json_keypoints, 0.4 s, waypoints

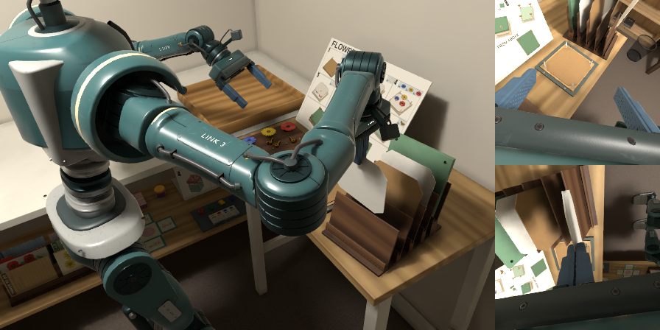R 416 -395 274, 16 9 -98, -99 5 -16, 0. L 457 -8 264, 24 -76 -61, -95 -30 0, 110. Base. Camera -161 -834 793, 46 66 -60, 78 -62 -9
{"right": {"points": [396.0, -405.2, 391.4, 425.9, -395.1, 275.1, 405.8, -394.0, 271.9]}, "left": {"points": [428.3, 83.2, 337.3, 395.4, -27.3, 264.4, 519.3, 12.2, 264.5]}, "base": [0.0, 0.0, 0.000]}

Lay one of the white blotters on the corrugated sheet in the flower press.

{"right": {"points": [403.9, -422.1, 392.1, 433.0, -365.5, 289.8, 413.4, -361.5, 288.4]}, "left": {"points": [428.5, 83.1, 337.0, 395.6, -27.5, 264.0, 519.5, 12.1, 264.2]}, "base": [-0.2, 0.0, 0.000]}
